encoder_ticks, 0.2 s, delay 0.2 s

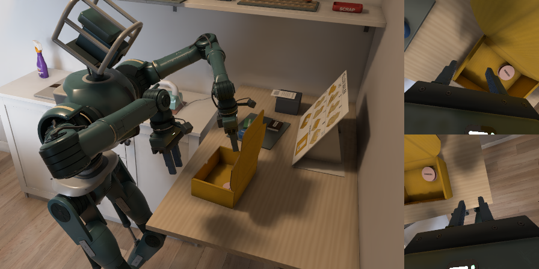R joints 124 50 -98 129 -77 89 -98, 366 -169 1097, 26 -2 -97, -8 -100 0, 30. L joints 119 33 -114 106 -83 75 -96, 478 133 1029, 24 6 -97, 26 -97 0, 67. Torso joints 390. Base. Camera 692 -993 1726, -25 83 -51, 95 30 3
3462,2616,933,3513,1177,3058,931,30,3403,2420,753,3255,1105,2904,959,67,390,0,0,2048

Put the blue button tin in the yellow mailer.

3462,2615,932,3512,1177,3059,931,30,3460,2566,686,3297,1095,2951,1035,77,390,0,0,2048
